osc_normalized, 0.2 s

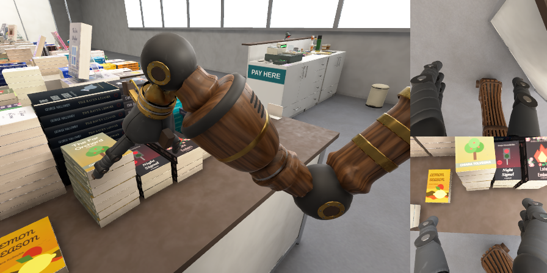R 622 -323 262, 41 -31 -86, -64 -77 -3, 126, tips 0 -86 139, 23 84 141, 0 84 140, -23 84 141. L 699 237 131, 0 0 -100, 0 -100 0, 126, tips 0 76 145, 23 -74 147, 0 -74 147, -23 -74 147. Camera 463 62 510, 4 -89 -46, -100 -4 -1

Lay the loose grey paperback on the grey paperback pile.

done
